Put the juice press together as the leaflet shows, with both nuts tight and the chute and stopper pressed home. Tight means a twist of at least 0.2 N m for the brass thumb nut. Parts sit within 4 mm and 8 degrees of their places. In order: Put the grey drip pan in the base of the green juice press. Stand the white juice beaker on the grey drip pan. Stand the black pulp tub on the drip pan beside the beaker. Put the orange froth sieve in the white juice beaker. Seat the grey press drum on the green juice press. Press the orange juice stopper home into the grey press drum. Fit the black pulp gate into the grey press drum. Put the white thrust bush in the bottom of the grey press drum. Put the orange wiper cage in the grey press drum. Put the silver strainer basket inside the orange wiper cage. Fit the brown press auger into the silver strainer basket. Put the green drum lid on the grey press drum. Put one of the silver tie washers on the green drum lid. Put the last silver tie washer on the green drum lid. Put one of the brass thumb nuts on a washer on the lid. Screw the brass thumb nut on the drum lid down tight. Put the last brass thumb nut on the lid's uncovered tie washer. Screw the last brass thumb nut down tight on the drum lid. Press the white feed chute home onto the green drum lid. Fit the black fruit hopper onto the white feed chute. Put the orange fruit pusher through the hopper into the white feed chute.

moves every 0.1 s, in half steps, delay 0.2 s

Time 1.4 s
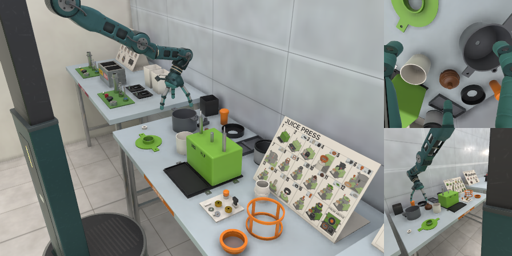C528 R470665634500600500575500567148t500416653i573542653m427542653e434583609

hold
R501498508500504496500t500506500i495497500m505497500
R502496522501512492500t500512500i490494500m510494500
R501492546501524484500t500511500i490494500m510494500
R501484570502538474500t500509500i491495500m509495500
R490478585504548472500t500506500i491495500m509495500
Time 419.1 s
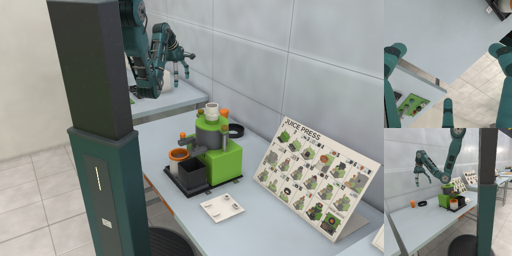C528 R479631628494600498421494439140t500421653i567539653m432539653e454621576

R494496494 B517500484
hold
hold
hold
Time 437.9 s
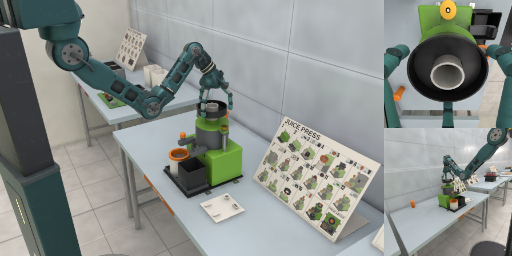C528 R514637556500600499400500497133t500426652i565537653m435537653e454621526

R500470500
R500476500
R500488500
hold
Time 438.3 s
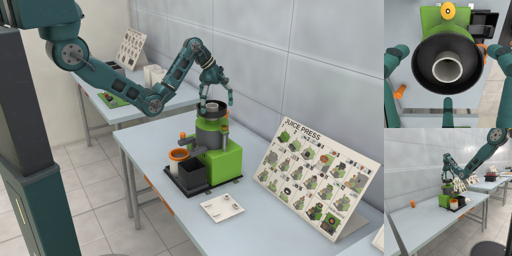C528 R514632556500600499400500497133t500426652i565537653m435537653e456618528

hold
R494492501500498500500t500503500i498499500m502499500
R483482503500496500500t500509500i493496500m507496500
R464476508500492500500t500512500i490494500m510494500
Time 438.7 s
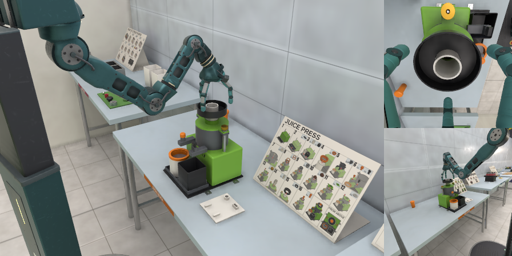C528 R513630556500600499400500497132t500426652i565537653m435537653e456618528

R449476512500488500500i490494500m510494500
R452486510500490500500t500506500i490494500m510494500
R466494507500492502500t500504500i490494500m510494500
R483500503t500504500i490494500m510494500
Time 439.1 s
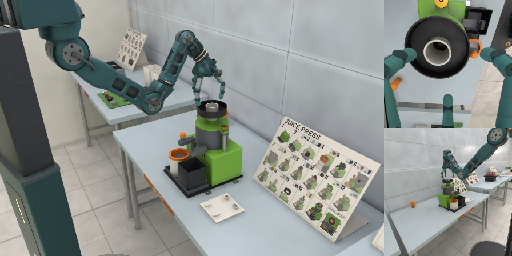C528 R504626558501600500401501490107t500438652i553531653m447531653e453619530

Rt500506500i490494500m510494500
Rt500508500i490494500m510494500
R500500500t500509500i496498500m504498500
Rt500508500i496498500m504498500
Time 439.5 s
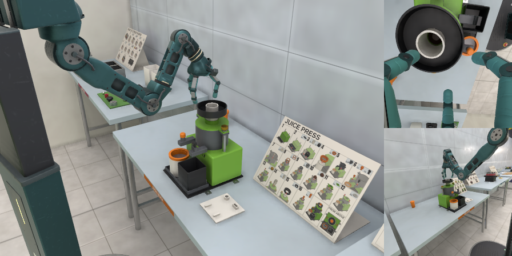C528 R502626558500600500401500488085t500444652i541524653m458524653e452620530

Ri499500500m501500500
Rt500505499i490494498m510494498
Rt500502500i499499500m501499500 B504500501
Rt500503500i496498499m504498499 B513500503
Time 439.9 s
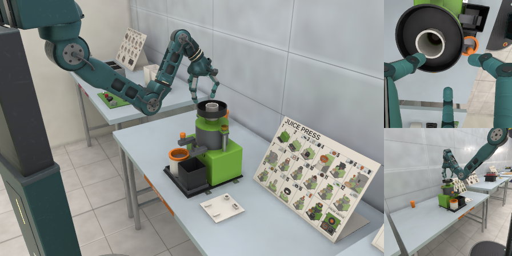C528 R502626558500600500401500488073t500453652i537522652m463522652e452620530

Rt500503501i504502501m497502501 B524500507
B535500511
B545501515
B554501517
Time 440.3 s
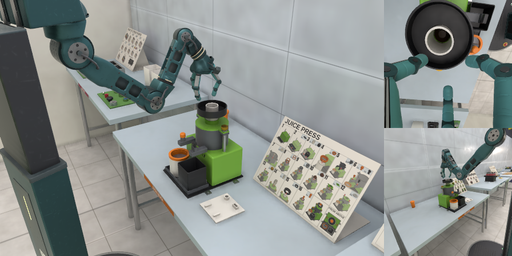C528 R507625566500600500401500486069t500456653i536521652m464521652e458620538

B560501517
B564501517
B565501518
B565501518
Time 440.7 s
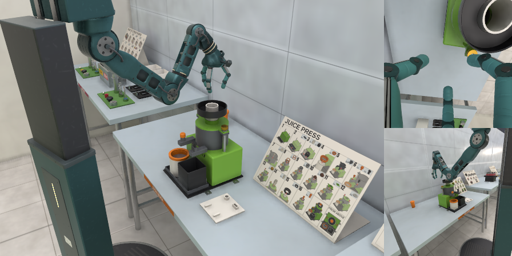C528 R520626591500600500402500481070t500457653i537522653m463521653e472620561

B564501517
B559501516
B552501514
B544501512
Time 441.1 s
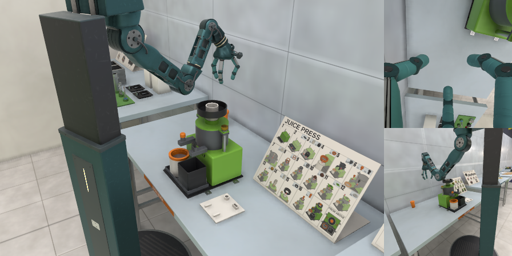C528 R532626619500600499403500476070t500457653i537522653m463521653e486620585

B535501509
B524501505
B512500501
hold
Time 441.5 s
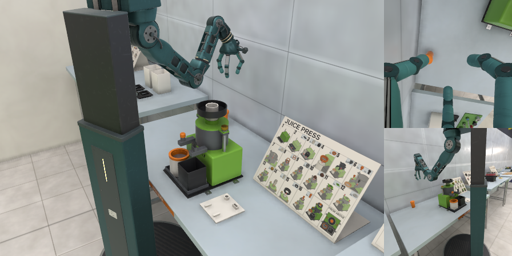C528 R538626635500600499404500473070t500457653i537522653m463521653e493620600

hold
hold
hold
hold
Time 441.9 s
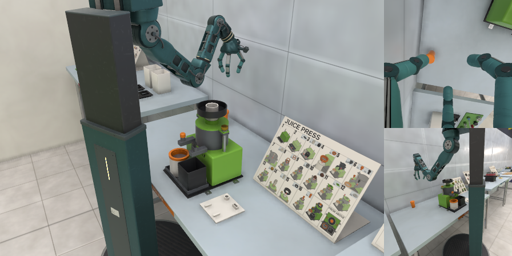C528 R538626635500600500404500473070t500457653i537522653m463521653e493620600

R503516511500498500500
R500534519500496500500
R498560533500492500500
R500582546500488500500
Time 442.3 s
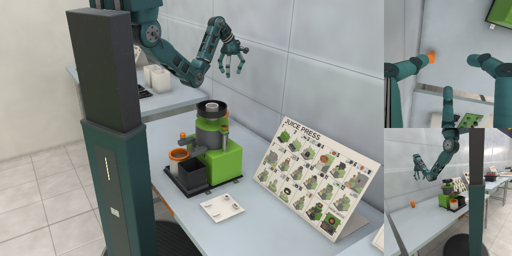C528 R539629637500600499404500472070t500457653i538522653m463521653e492621600

R499598556500488500500
R499602561503488499500
R497604562503486499500
R495604561503486499500
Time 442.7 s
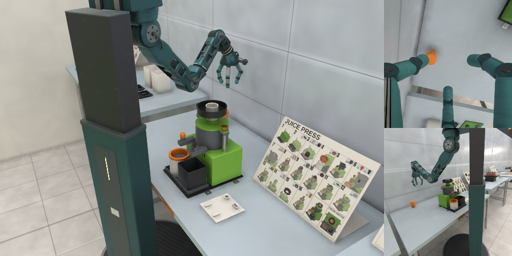C528 R538649648499600499407499463070t500457653i538522653m463521653e487625599

R494602563503486499500
R494600563503486499500
R494596563503486499500
R493588559503488499500
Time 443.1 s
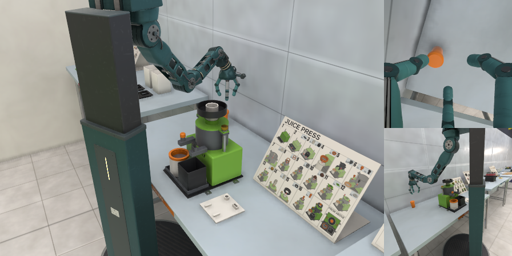C528 R537671662499600499411499454070t500457653i538522653m463521653e484625601

R493566546503492499500
R495540530503494499500
R498518514
hold
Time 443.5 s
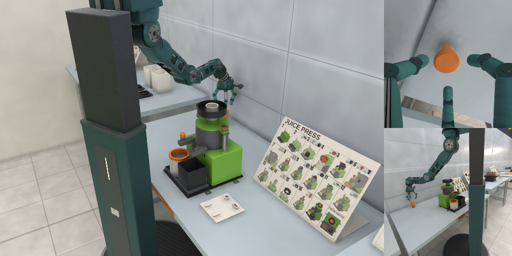C528 R536686671499600499415499448070t500457653i538522653m463521653e486618608

hold
R501506498501500498500
R501516496
R501528496
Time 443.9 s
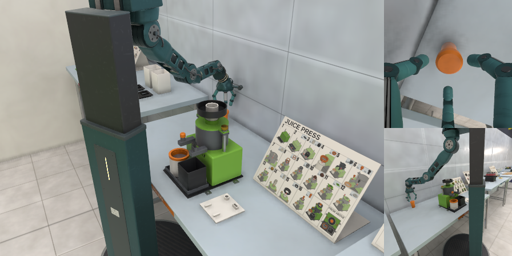C528 R536688672500600500415500447070t500457653i538522653m463521653e485618608

R501534496
R501528498
R500518500
R500508500
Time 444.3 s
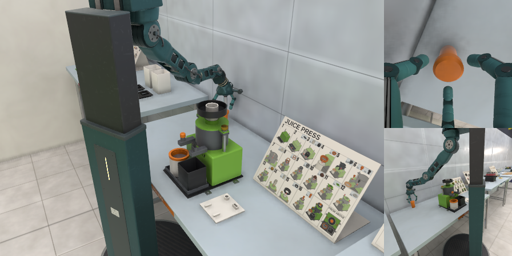C528 R536694671500600500415500447070t500457653i538522653m463521653e486617609

hold
R500500500
hold
hold
Rt500503500i497498500m503498500
